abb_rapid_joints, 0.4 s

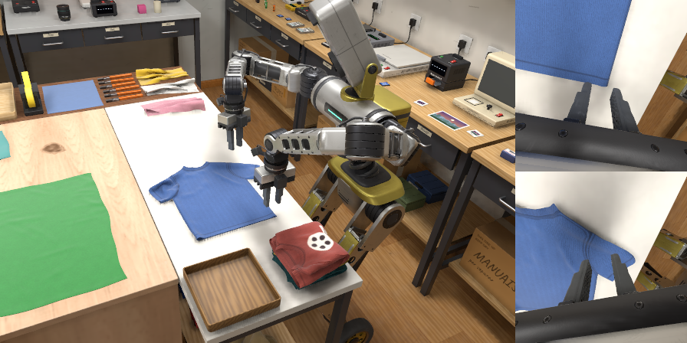R joints 86 63 -78 126 -83 90 -49, 353 -204 949, 1 15 -99, -93 -37 -6, 29. L joints 122 25 -123 117 -70 62 -11, 361 83 922, 0 0 -100, -100 0 0, 29. Torso joints 368. Base. Camera 905 961 1767, -39 -71 -58, -89 45 5
T_ROB_R: MoveAbsJ [86.3,63.2,-78.4,125.7,-83.0,89.9,-49.2], vmax, fine, tool0;
T_ROB_R: g_MoveTo 29.2;
T_ROB_L: MoveAbsJ [121.9,24.9,-123.2,116.8,-70.0,62.2,-11.4], vmax, fine, tool0;
T_ROB_L: g_MoveTo 28.5;
Set_torso [367.6];
Set_base [0.0,0.0,0.0];

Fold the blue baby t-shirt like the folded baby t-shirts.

T_ROB_R: MoveAbsJ [85.9,58.2,-83.3,133.9,-88.8,90.9,-22.4], vmax, fine, tool0;
T_ROB_L: MoveAbsJ [120.2,23.6,-124.0,115.9,-71.6,60.8,-10.2], vmax, fine, tool0;
T_ROB_L: g_MoveTo 25.5;
Set_torso [369.2];
